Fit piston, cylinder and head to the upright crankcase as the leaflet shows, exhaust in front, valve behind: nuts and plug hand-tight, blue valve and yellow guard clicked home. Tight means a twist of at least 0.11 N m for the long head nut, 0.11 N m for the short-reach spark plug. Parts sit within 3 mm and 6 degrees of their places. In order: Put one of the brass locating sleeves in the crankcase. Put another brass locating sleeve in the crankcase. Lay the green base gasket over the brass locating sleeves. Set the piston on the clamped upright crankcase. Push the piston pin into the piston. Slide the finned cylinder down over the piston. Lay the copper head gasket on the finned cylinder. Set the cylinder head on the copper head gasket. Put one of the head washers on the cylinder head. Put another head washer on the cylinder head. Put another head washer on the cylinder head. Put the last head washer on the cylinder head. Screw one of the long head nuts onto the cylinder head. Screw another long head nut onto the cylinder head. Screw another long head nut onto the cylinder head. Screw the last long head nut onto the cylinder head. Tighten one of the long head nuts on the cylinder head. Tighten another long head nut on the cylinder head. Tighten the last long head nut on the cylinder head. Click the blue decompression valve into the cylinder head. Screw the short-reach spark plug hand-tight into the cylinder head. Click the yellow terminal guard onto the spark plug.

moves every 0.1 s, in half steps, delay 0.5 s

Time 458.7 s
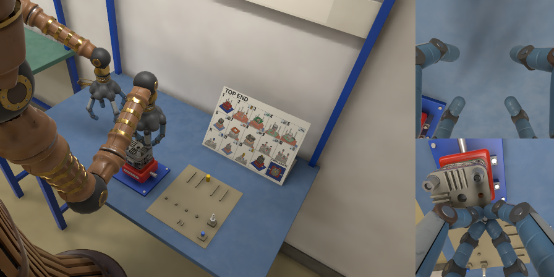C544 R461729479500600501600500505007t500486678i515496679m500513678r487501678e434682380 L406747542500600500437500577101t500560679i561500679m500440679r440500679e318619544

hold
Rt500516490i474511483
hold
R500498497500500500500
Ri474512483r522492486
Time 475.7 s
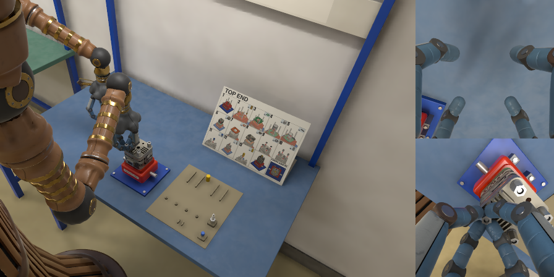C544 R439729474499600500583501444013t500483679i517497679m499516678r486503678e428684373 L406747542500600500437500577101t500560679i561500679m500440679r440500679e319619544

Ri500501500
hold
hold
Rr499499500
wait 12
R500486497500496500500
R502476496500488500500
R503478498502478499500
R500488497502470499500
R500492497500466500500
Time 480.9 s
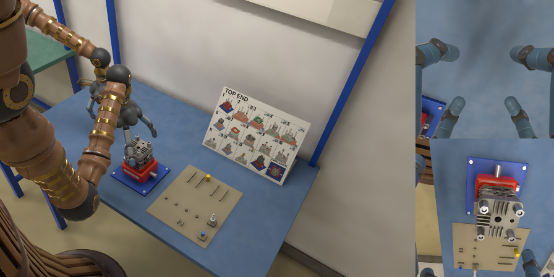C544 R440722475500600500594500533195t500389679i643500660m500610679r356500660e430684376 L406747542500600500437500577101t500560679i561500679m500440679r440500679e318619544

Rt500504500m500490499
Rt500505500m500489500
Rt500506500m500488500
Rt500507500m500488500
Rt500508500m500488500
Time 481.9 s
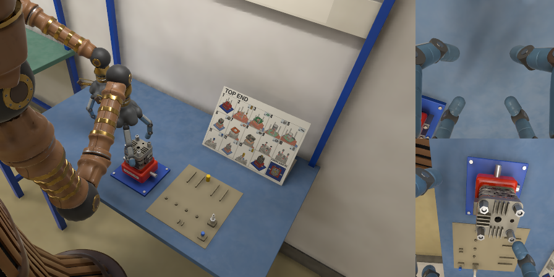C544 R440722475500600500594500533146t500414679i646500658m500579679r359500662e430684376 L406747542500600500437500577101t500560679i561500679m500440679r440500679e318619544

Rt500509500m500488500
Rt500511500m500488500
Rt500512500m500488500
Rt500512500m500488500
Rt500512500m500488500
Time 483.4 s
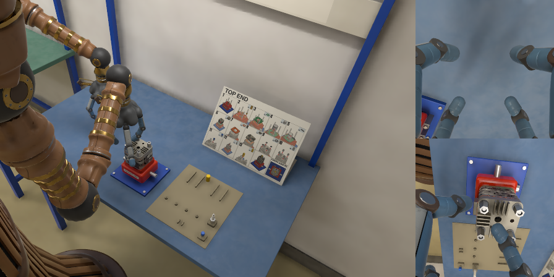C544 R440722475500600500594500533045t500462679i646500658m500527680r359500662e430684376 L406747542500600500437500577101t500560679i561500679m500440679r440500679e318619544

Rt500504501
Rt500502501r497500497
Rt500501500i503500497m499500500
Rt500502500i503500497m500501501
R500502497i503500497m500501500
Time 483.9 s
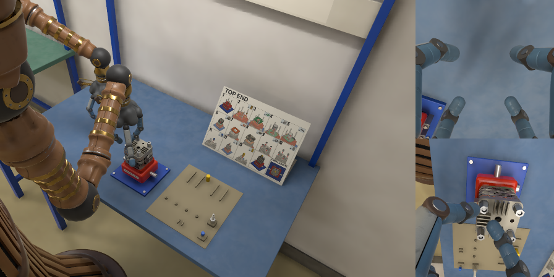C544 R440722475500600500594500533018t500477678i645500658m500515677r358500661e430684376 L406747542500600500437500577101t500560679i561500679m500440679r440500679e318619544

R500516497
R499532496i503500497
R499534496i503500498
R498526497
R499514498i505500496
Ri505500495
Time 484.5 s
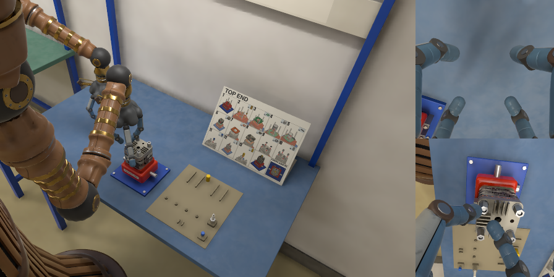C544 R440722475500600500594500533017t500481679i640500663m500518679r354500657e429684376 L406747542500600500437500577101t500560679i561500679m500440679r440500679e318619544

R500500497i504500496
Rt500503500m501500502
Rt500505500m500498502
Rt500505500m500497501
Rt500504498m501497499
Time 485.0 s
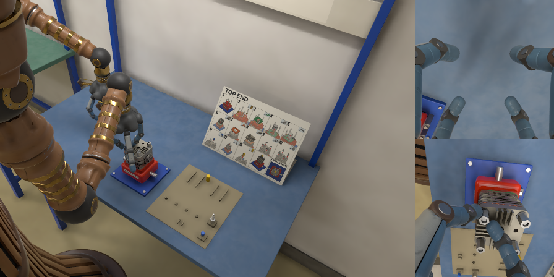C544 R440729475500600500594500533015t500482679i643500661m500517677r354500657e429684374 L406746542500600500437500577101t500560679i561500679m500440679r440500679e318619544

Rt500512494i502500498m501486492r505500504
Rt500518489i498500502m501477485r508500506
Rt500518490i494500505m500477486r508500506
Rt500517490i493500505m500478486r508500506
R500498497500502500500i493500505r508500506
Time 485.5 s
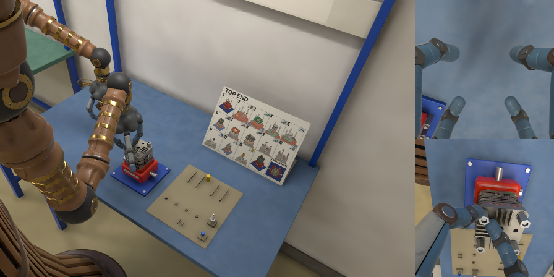C544 R440729475500600500594500533010t500485680i641500662m499515679r354500657e429684374 L406747542500600500437500577101t500560679i561500679m500440679r440500679e319619544

R500498497500514500500t500516490i494500504m500479487r508500505
R502500499500526500500t500516491i493500504m500480488r508500505
R502500499500534500500t500515491i493500504m500481488r508500505
R501498502502536499500i493500504m499481489r507500504
R501500502502534499500i493500504m498482489r507500504
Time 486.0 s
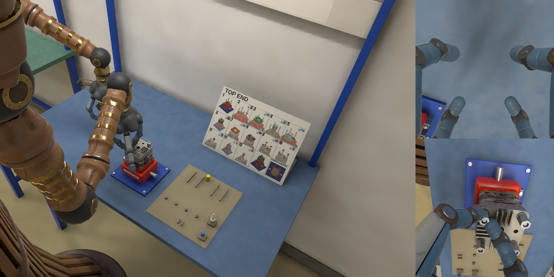C544 R440729475500600500594500533007t500486679i634500667m500513678r364500665e429684374 L406747542500600500437500577101t500560679i561500679m500440679r440500679e319619544

R502500503500532500500t500515492i494500503m497482490r507500504
R502500503500530500500m495483490r506500503
R504500505502526499500t500514492i497500501r506500503
R504500505502516499500i497500501m494484491
Rt501514492i496500501m495485491
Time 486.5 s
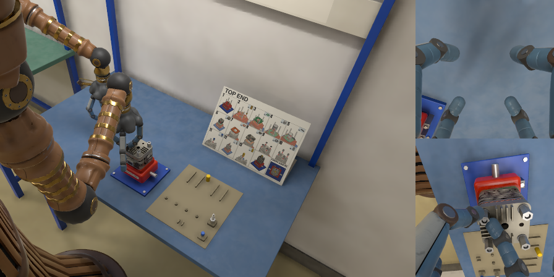C544 R440729475500600500600500507008t500486679i625500673m502513678r376500672e429684374 L406746542500600500437500577101t500560679i561500679m500440679r440500679e319619544

Rt501513493i497500501m498487492
R500498493t501511494m501488493
hold
hold
R499498496
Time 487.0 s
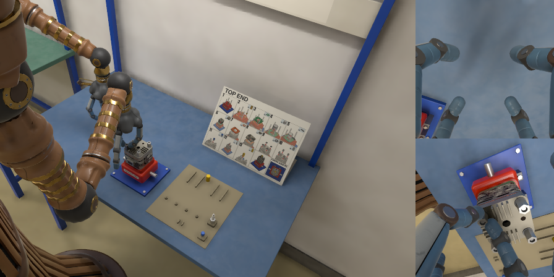C544 R440729476500600500599500486008t500485680i618500676m500513678r383500676e429684375 L406747542500600500437500577101t500560679i561500679m500440679r440500679e319619544

hold
Rt500512493
hold
Rt500510494m501490494
Rt500504498m500496498
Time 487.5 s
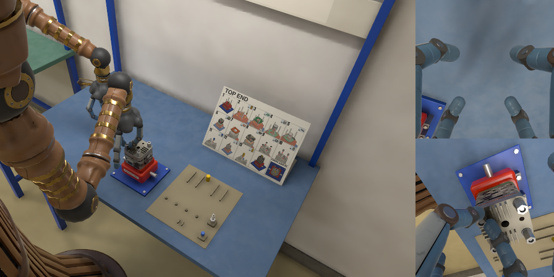C544 R440729476500600500599500485006t500486679i615500677m499512678r384500677e429684375 L406747542500600500437500577101t500560679i561500679m500440679r440500679e318619544

Rt500499500m500501500
Rt500499500
Rt500498500m500502500
Rt500498500m500502500
Rt500498500m500503500
Rt500498499i504500498r496500498
Rt500499499i511500494r489500494
Ri515500492r485500492
Ri514500492m500502501r486500492
R500500493i512500493r488500493
R499500488i511500493r489500493
R499500488i510500493m500502501r491500493
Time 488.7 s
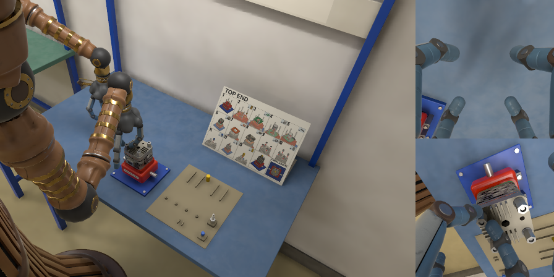C544 R440729476500600500599500485014t500482679i617500676m499516678r382500676e429684375 L406747542500600500437500577101t500560679i561500679m500440679r440500679e318619544

Ri507500494r494500495
Rt500501500i505500496r496500497
Rr497500498
Ri503500498r495500496
Rr497500497
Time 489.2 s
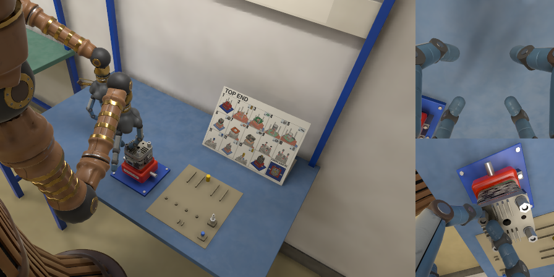C544 R440729475500600500599500485015t500481679i638500664m500516678r361500664e429684374 L406747542500600500437500577101t500560679i561500679m500440679r440500679e318619544

Rm500503502
hold
Ri501500499
Rr499500499
hold
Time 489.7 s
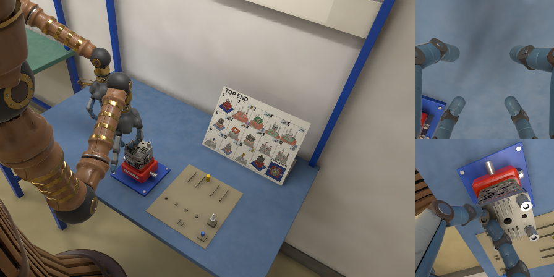C544 R440729475500600500599500485015t500481679i645500659m500516677r357500661e428684374 L406747542500600500437500577101t500560679i561500679m500440679r440500679e319619544

hold
Ri502500498
hold
hold
hold
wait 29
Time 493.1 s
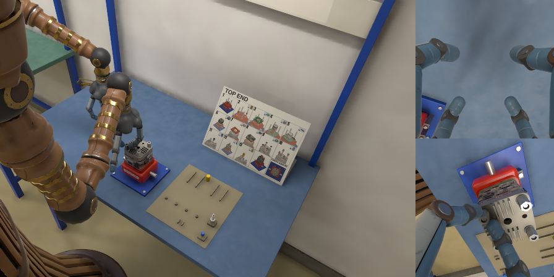C544 R440729475500600500599500485015t500481679i644500659m501516678r354500658e428684374 L406747542500600500437500577101t500560679i561500679m500440679r440500679e319619544

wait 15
R500486497501496502500
R499474496501488502500
R499474498500478500500m500501500
R498484497500468500500
R498490497500464500500
R499490496500464500500
R500490497500464500500
R499490496500464500500
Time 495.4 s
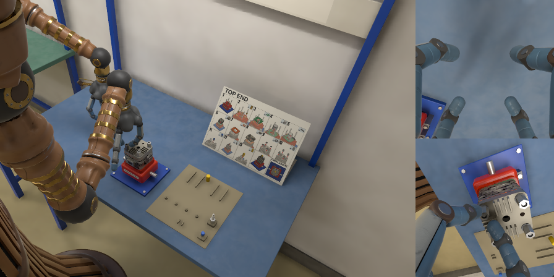C544 R440726474500600500600500492017t500482679i644500659m500518679r354500658e429684374 L406747542500600500437500577101t500560679i561500679m500440679r440500679e318619544

R498490497500466500500
R499492498502468499500
R500494497502474499500
R499494496500482500500
R499496496500490500500
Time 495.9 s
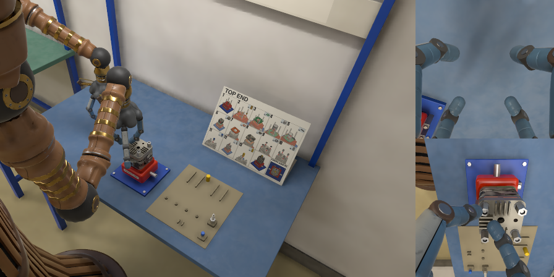C544 R440723474500600500597500526017t500482679i644500659m500518679r354500658e429684375 L406747542500600500437500577101t500560679i561500679m500440679r440500679e318619544

hold
hold
Rt500499500
Rt500487505i498500502m500513505r505500504
Rt500457509i486500510m500543509r516500512
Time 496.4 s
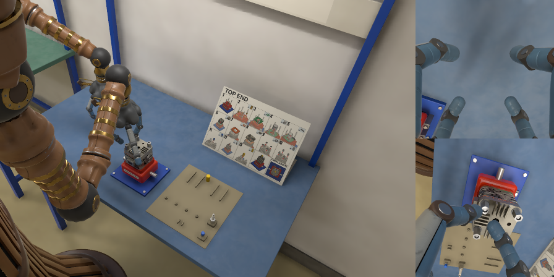C544 R440721474500600501587500549017t500482679i644500659m500518679r354500658e430684375 L406747542500600500437500577101t500560679i561500679m500440679r440500679e318619544

Rt500439507i474500516m500570506r528500518
Rt500434498i471500516m500575496r530500517
Rt500449491i479500509m500554491
Rt500470492
Rt500486495
hold
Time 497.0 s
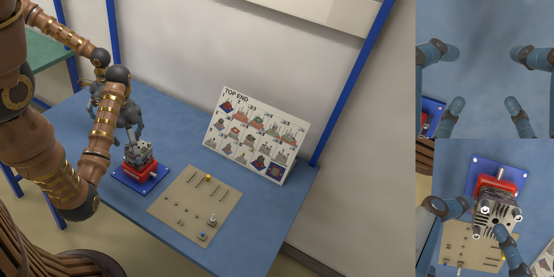C544 R440721474500600501587500549069t500454687i635500667m500543686r364500665e430684375 L406747542500600500437500577101t500560679i561500679m500440679r440500679e318619544

Rt500499499r501500500
Rt500507500i497500500m500498500r504500500
Rt500513500i492500500m500492500r509500500
Rt500512500i489500500m500489500r512500500
Rt500508500i489500500m500489500r511500500
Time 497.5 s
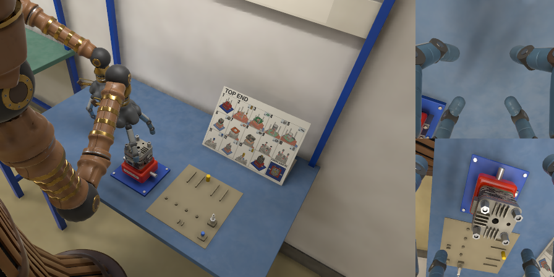C544 R440721474500600501587500549195t500391680i610500679m500608680r389500679e430684375 L406747542500600500437500577101t500560679i561500679m500440679r440500679e318619544

Rt500505500i490500500m500490500r511500500
Rt500504500i490500500m500490500r511500500
Rt500504500i490500500m500490500r511500500
Rt500506500i490500500m500490500r511500500
Rt500507500i490500500m500490500r511500500
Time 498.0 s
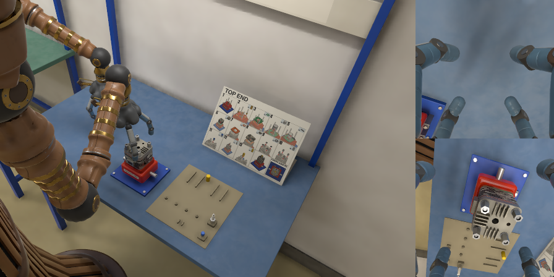C544 R440721474500600501587500549177t500403679i600500679m500599679r401500679e430684375 L406747542500600500437500577101t500560679i561500679m500440679r440500679e318619544

Rt500508500i489500500m500490500r511500500
Rt500508500i489500500m500489500r512500500
Rt500508500i489500500m500489500r512500500
Rt500508500i489500500m500489500r512500500
Rt500509500i488500500m500488500r512500500
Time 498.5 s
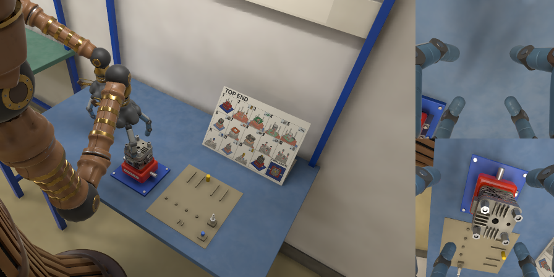C544 R440721474500600501587500549156t500410679i586500679m500586679r415500679e430684375 L406747542500600500437500577101t500560679i561500679m500440679r440500679e318619544

Rt500509500i488500500m500488500r512500500
Rt500510500i488500500m500488500r512500500
Rt500511500i487500500m500487500r513500500
Rt500512500i487500500m500487500r513500500
Rt500512500i487500500m500487500r513500500
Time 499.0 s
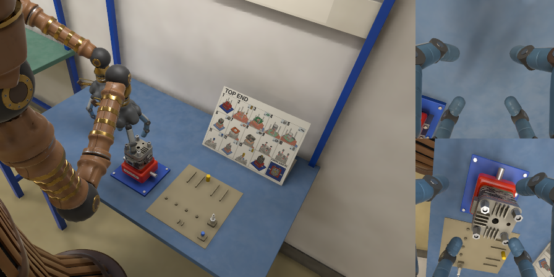C544 R440721474500600501587500549128t500423679i570500679m500570679r433500679e430684375 L406747542500600500437500577101t500560679i561500679m500440679r440500679e318619544

Rt500513499i487500499m500487499r513500499
Rt500513499i486500499m500486499r513500499
Rt500513500i487500500m500487500r513500500
Rt500511500i488500500m500488500r511500500
Rt500511500i488500500m500488500r512500500
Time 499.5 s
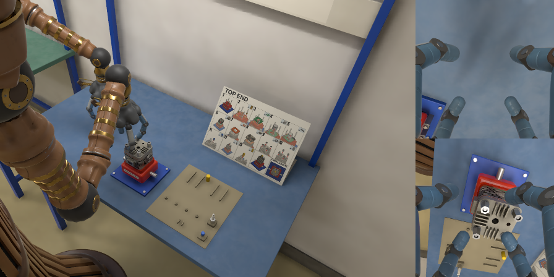C544 R440721474500600501587500549089t500441679i549500679m500550679r453500679e430684375 L406747542500600500437500577101t500560679i561500679m500440679r440500679e318619544

Rt500512500i487500500m500487500r512500500
Rt500512500i492500500m500492500r505500500
Rt500512500i494500499m500494499r505500499
Rt500512500i496500499m500496499
Rt500503498i491500496m500491496r509500496
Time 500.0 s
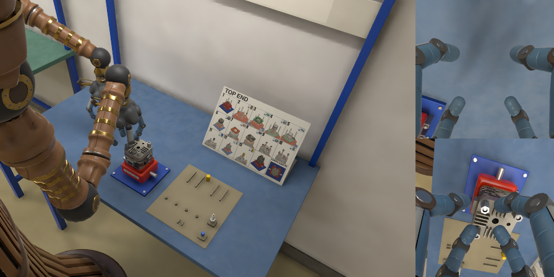C544 R440721474500600501587500549051t500460679i531500679m500531679r471500679e430684375 L406747542500600500437500577101t500560679i561500679m500440679r440500679e318619544

Rt500501500i498500500m500498500r501500500
R499500498t500502499i498500499m500498499r501500499
R499512498t500511496i490500494m500490494r509500495
R499526496t500501500i502500501m500502501r499500501
R499526496t500499500i500500501m500500501r500500501
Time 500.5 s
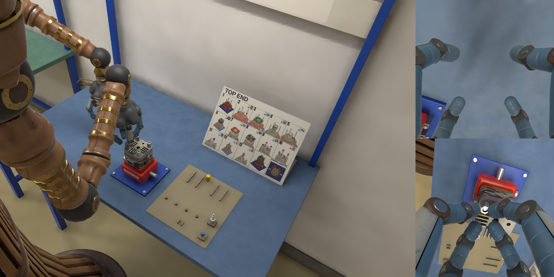C544 R440721474500600501587500549021t500479679i519500679m500519679r481500678e430684375 L406747542500600500437500577101t500560679i561500679m500440679r440500679e318619544

R499520496t500504498i492500496m500492496r508500496
R500514497t500499500i501500500m500501500r499500500
R500512497t500505498i492500496m500492496r508500496
R499512496i494501497m500494497r506501497
R499514496t500501500i499501500m500498499r501501500
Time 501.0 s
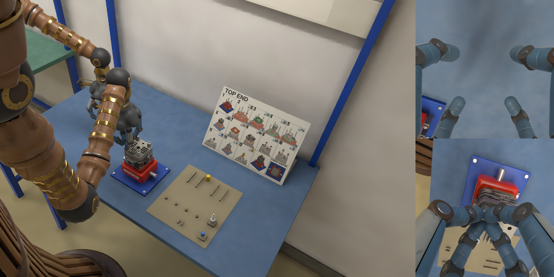C544 R440724474500600500587500549008t500485676i512500675m500512675r487500675e429684374 L406747542500600500437500577101t500560679i561500679m500440679r440500679e318619544

Rr501501500
Rt500497503i508501504m500507504r493501504
Rt500498501i503501502m500502502r497501502
Rt500501499i499501500m500498499r501501500
Rt500499501i504502502m500503501r496500502
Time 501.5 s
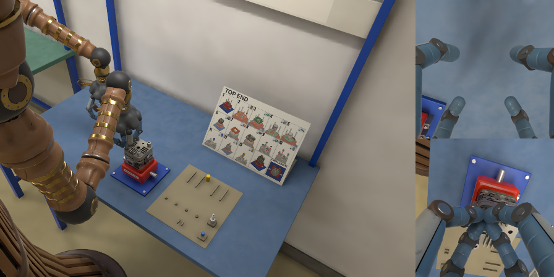C544 R440727475500600501587499549006t500485676i511499675m500511675r488499675e429684374 L406746542500600500437500577101t500560679i561500679m500440679r440500679e319619544

hold
R499498496500500500500m500505502r496500502
Ri501500501
Rm500501501
hold
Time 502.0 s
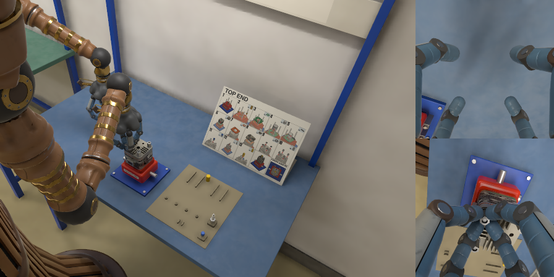C544 R440729475500600500587500549011t500483677i515499677m500514677r485500677e429685373 L406747542500600500437500577101t500560679i561500679m500440679r440500679e319619544

hold
hold
hold
hold
hold
hold
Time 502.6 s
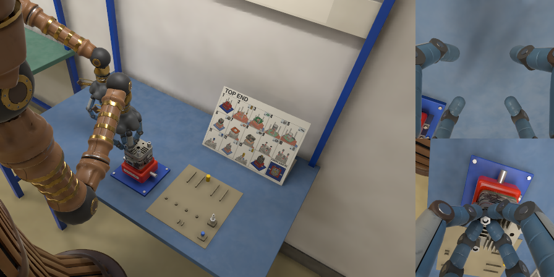C544 R440729474500600500587500549016t500482679i519500679m499517679r483500678e429684373 L406747542500600500437500577101t500560679i561500679m500440679r440500679e319619544

Rm501501500
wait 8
Rt500503500i496500500m500499501r501500501
Rt500505500i494500500m500496501r503500501
Rt500505500
Rt500506499i493500499m500495500r504500500
Rt500507499i492500499m500493499r506500500
Rt500502499i497500498m500497498r501500499
Rt500504498i493500496m500493496r506500497
Rt500509496i487500493m501488494r511500494
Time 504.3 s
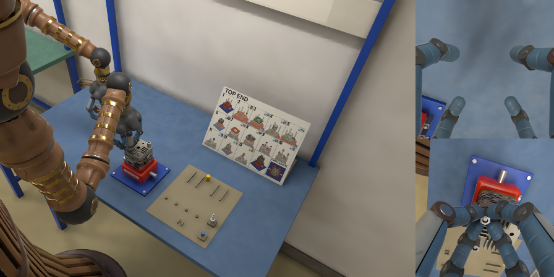C544 R440729474500600500587500549014t500483679i518500680m500517679r484500678e429684373 L406747542500600500437500577101t500560679i561500679m500440679r440500679e319619544

Rt500510495i485500492m500485493r514500493
R499498496500502500500t500512493i482501490m500484491r515500491
R500500497500508500500t500516490i476501485m501477486r522499487
R500500497500514500500t500517489i475501484m501475484r523499485
R499500496500522500500i475502484
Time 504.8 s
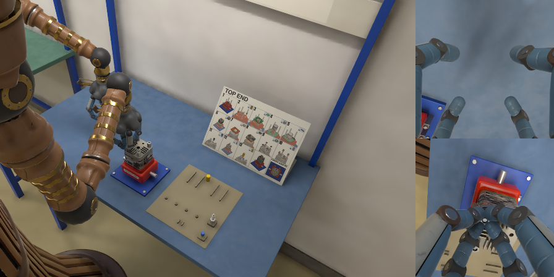C544 R440729475500600500587500549005t500488679i513500680m500513679r487500679e429684373 L406747542500600500437500577101t500560679i561500679m500440679r440500679e319619544

R499498496500526500500t500516490i476503485r522497486
R500500497500526500500i476504485
R500500497500528500500i476505484r522495486
R499500496500528500500i475507484r522494486
R500498497500526500500t500514492i479508487m499480487r517493489
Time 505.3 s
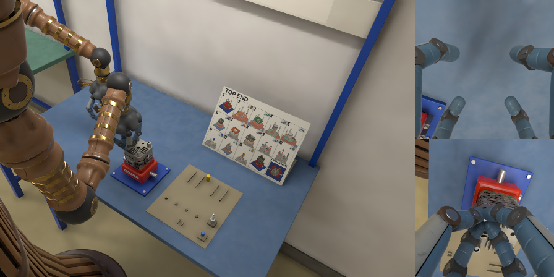C544 R440729475500600500590500544003t500489679i511498679m499512679r489501679e429684373 L406747542500600500437500577101t500560679i561500679m500440679r440500679e318619544

R500498497500526500500t500516491i477510486m498478486r519491488
R500500497500524500500t500517490i476511484m497476484r520490486
R500500497500520500500i475513484r520488487
R500500497500514500500
R500500497502508499500i475516483m494475484r521485487
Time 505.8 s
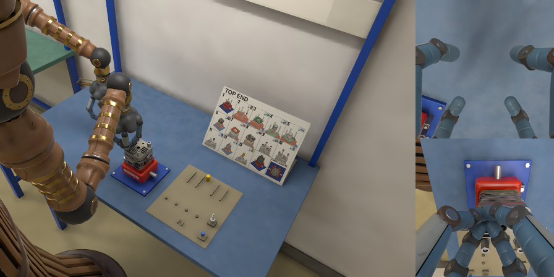C544 R440729474500600500598500520003t500489679i511495679m501511679r489504678e429684373 L406747542500600500437500577101t500560679i561500679m500440679r440500679e319619544

hold
R502500499500502500500t501518489i474518482m492474483r521484486
R502500499t501516490i476517484r521493486
Ri478514486m494474483r520511487
Ri480514487
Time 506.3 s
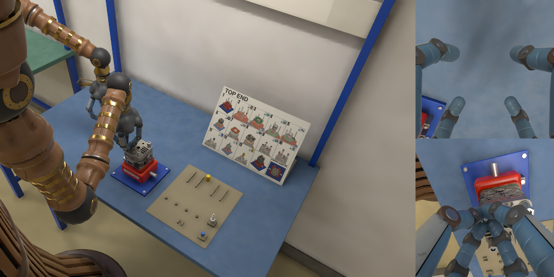C544 R440729474500600500600500501005t500488680i512493680m504513680r489505678e429684374 L406746542500600500437500577101t500560679i561500679m500440679r440500679e319619544

R501498494500500500500
Ri481514487
Rm495471482
R504500495i481514488
Rt500512492i485510490m496475485r520507488
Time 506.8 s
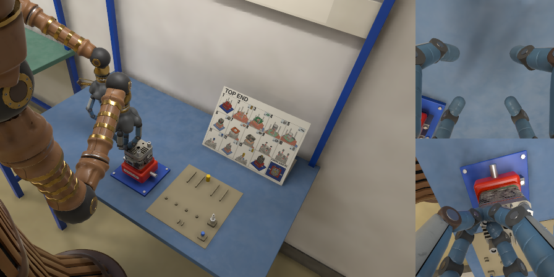C544 R439729475500600500600500499006t500490679i509496679m501515680r489489678e429684374 L405747542500600500437500577101t500560679i561500679m500440679r440500679e318619544

Rt500504498i495504497m499490495r508502496
Rt500498501i502499501m501501500r499498500
Rt500498501i502499501m501502500r499499500
Rt500498500i501500500m500502500r499500499
Rt500498499i503501499m499504500r499503499
Rt500496498i504503498m499504499r498506499
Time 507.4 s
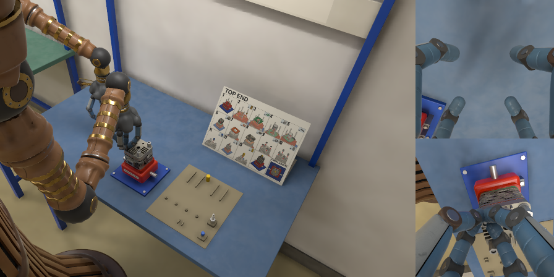C544 R439729475500600500600500500005t500491678i508498678m500516681r488492679e429684374 L406747542500600500437500577101t500560679i561500679m500440679r440500679e319619544

Rm499502499r499507499
Ri503503499r499506499
Rr500504500
Rm499501500
hold
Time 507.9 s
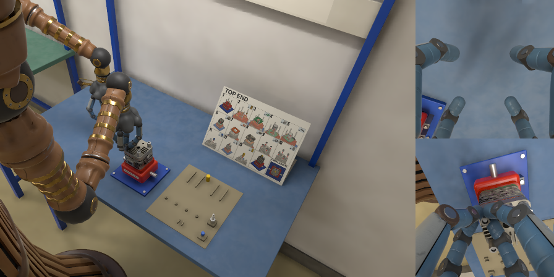C544 R439729475500600500600500499013t500485680i515496680m501517680r483491680e429684374 L406746542500600500437500577101t500560679i561500679m500440679r440500679e319619544

Rr500501500
hold
hold
hold
hold
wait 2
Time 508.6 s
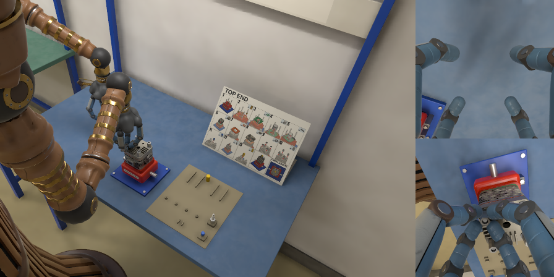C544 R439729475500600500600500499017t500482679i518500678m500518678r482500679e429684374 L406747542500600500437500577101t500560679i561500679m500440679r440500679e319619544

hold
hold
hold
hold
hold
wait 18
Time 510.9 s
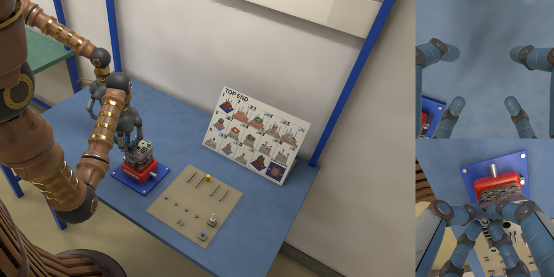C544 R439729475500600500600500499017t500482679i518500678m500518678r482500679e429684374 L406747542500600500437500577101t500560679i561500679m500440679r440500679e318619544

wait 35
R503494493t500499500i502501501m500501501r499500500
R505492494500498500500
R504492495500478500500
R502494496500456500500
R500496497500448500500
R500498497502448499500
R499498496502458499500
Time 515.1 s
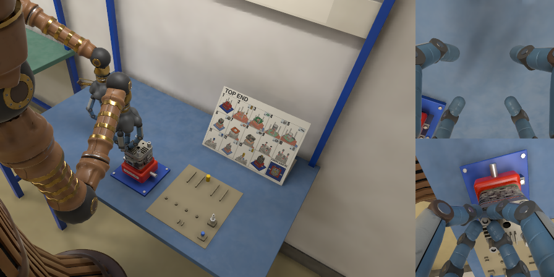C544 R439729475500600500600500499017t500481679i518500678m500518678r482500679e429684374 L406747542500600500437500577101t500560679i561500679m500440679r440500679e318619544

R499498496500470500500
R499498496500484500500
hold
R500500497
hold
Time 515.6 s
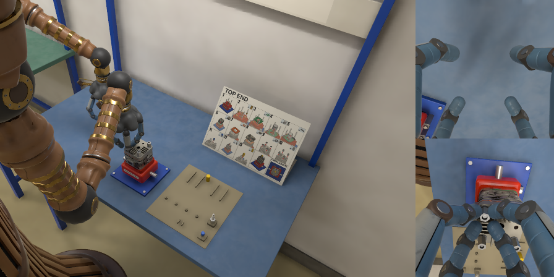C544 R440728474500600500593500536019t500481679i519500679m500519679r481500679e429684374 L406747542500600500437500577101t500560679i561500679m500440679r440500679e318619544

hold
hold
Re512498506
hold
R500498497e515498504
Re518498504
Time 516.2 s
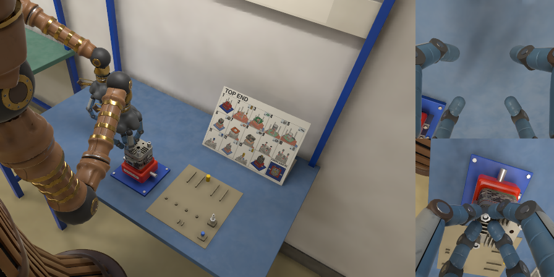C544 R440728474500600500587500549019t500481679i519500679m500519679r481500679e429684373 L406747542500600500437500577101t500560679i561500679m500440679r440500679e318619544

hold
Re515498504
hold
Re520498503
hold
